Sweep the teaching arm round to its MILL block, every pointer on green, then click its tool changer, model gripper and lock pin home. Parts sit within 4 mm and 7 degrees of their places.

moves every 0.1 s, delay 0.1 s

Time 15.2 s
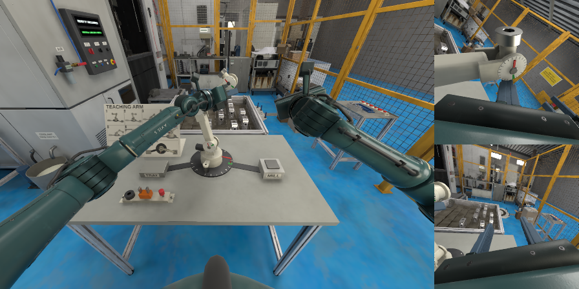C536 R562539374521509597589458484058e611564289 L519544400576499565555447436000e429565310 E500536

hold
hold
hold
L498498501
L497496501
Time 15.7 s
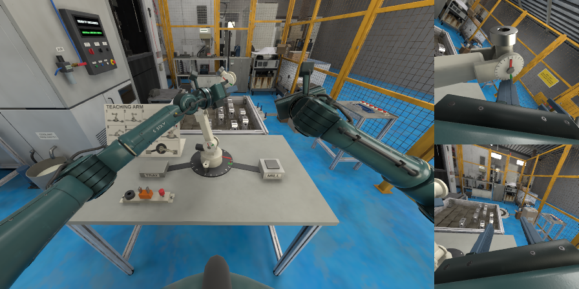C536 R562539374521509597589458484058e611564289 L518542400576498565554447435000e429565310 E500536

hold
L497498501
L497505500
L494513498
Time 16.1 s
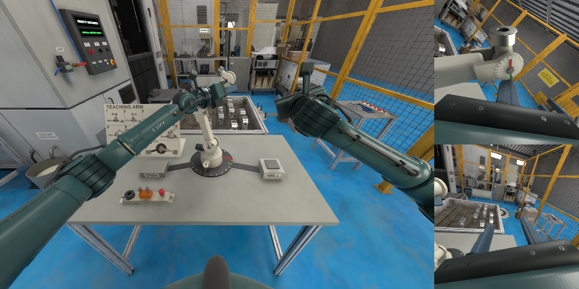C536 R562539374521509597589458484058e611564289 L518542400576498565554447435000e429564310 E500536

L485517489
L476514479
L468503472499498500500
L464494467499496499500
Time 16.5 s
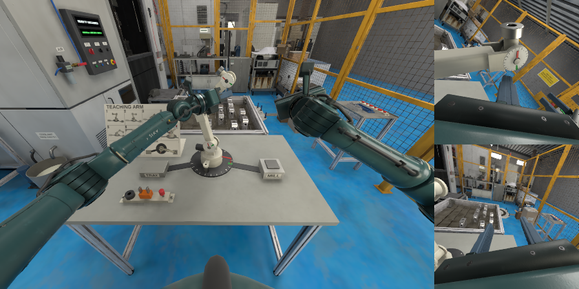C536 R562539374521509597589458484058e611564289 L512546395575497566555447435000e422569307 E500536

L463483467498492498500
L464476470497489498500
L462477472493489501500
L460484472490492503500
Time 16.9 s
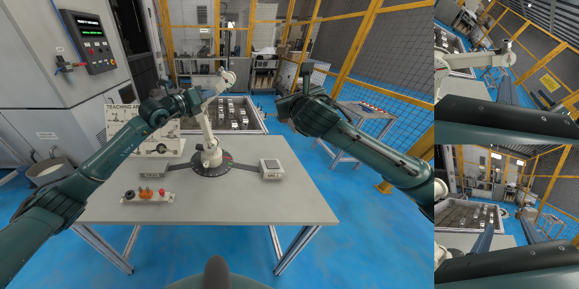C536 R562539374521509597589458484058e611564289 L496539382568497573560445442000e412579298 E500536

L457493471487497506500
R497499501500500499500 L456502472484502508500e455472482
R486497505500500497500 L455510474485506510500e454473475
R473495509500501494500 L454517476488508510500
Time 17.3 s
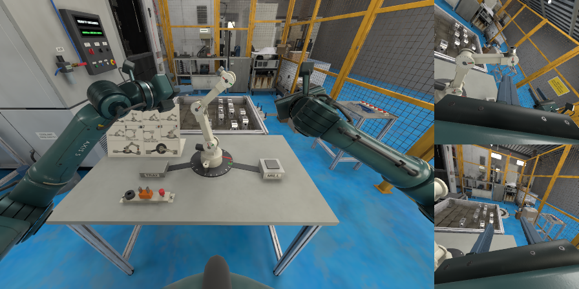C536 R561538375521509597589458484058e611563289 L478535370563515576567441456000e397573292 E500536

R464495511500501492500 L454523478492509509500
R462494512499501492500 L455528479494510509500
R462493512499501492500 L458532481496510509500
R462493512500501492500 L459535483497510509500
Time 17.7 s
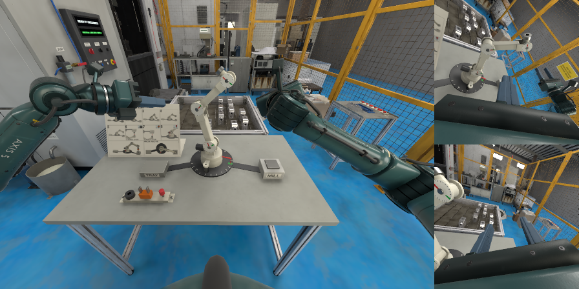C536 R548536379523507597584449484058e599562299 L459543360568533565570445455000e381567277 E500536

R462494513500501492500 L460538484498509510500
R462494513500501492500 L461539485499509511500
R463494512500501492500 L463540486500508512500
R462494512500501492500 L464542487500508513500
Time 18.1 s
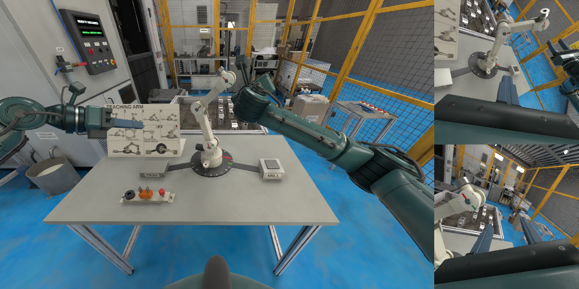C536 R532534385526505596577439482058e583557308 L442559353571545555571454447000e373565261 E500536

R462494512499501492500 L465543488500508513500
R462494512499500492500 L465544489500508514500
R462494512500500492500 L466545491500507515500
R463494512500501492500 L467546492500507515500
